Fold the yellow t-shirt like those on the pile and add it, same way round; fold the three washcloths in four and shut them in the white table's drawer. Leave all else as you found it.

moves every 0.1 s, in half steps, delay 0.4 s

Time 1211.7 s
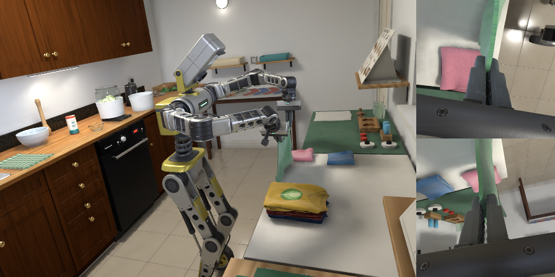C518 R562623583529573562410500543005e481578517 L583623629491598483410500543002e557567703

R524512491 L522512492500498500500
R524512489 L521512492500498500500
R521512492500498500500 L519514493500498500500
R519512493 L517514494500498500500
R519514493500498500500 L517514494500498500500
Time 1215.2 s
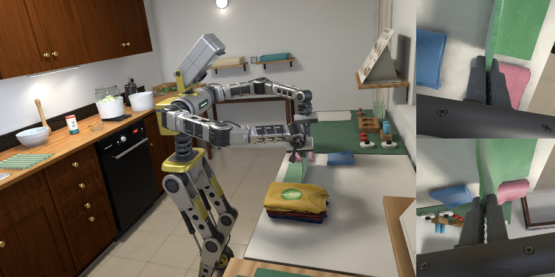C518 R584641574530574561407507537005e497590530 L603641621500598479407507537002e560577689

R500528500492500490500 L500528500495500487500
R496530501493500488500 L496528501494500485500
R490530502494500485500 L493530505494500485500
R484530504494500483500 L488530507494500483500
R483530506494500483500 L483530506494500483500
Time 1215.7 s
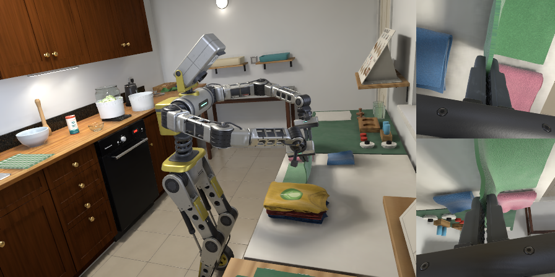C518 R586647574534575556408515536005e497592531 L605647621507597478408515536002e560579691

R481528507494500483500 L479528508494500483500
R479526508494500485500 L479528508494500485500
R479524508494500485500e482500486 L479526508494500485500e495502521
R479522508495500487500 L481522507495500487500
R481520507496500489500 L481518507496500489500
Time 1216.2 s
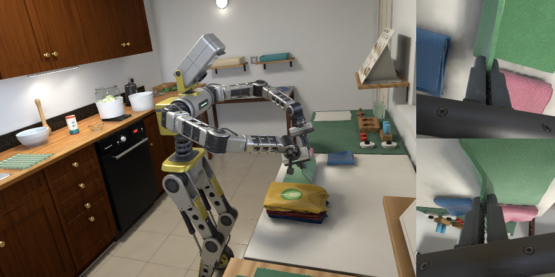C518 R583655575544573552411529534005e492595527 L602655622521594472411530535002e559582698

R481520505496500491500 L481520507496500491500
R482516504497500493500 L483516506496500491500
R485514506497500493500 L485514506497500493500
R487512505497500493500 L488512507497500493500
R489510504498500494500 L489510506497500493500
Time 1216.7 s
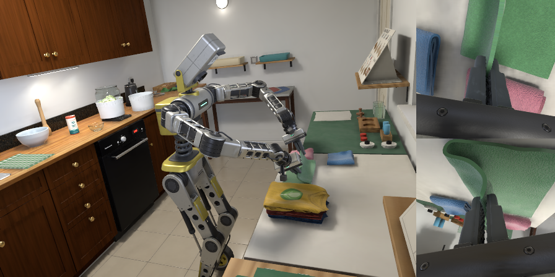C518 R578662577554569548416543533005e487596523 L596662624532589468416542533002e557583704

R491508504499500496500 L491508504498500494500
R493504503 L494504502
L498500501
hold
hold
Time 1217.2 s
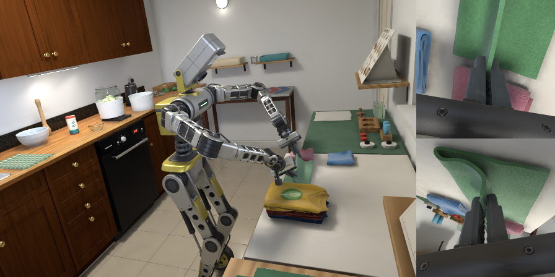C518 R574665578558567546419549531005e485596522 L592666626538585465419549532002e556586708

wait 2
R496504501497502497500 L496504501499500496500
R491508504495502493500 L491506505497500493500
R484510508494500489500e485516495 L486510508495500487500
R481510507492502486500e469538492 L483510506492500486500
R481508507492502484500 L481510507492500486500
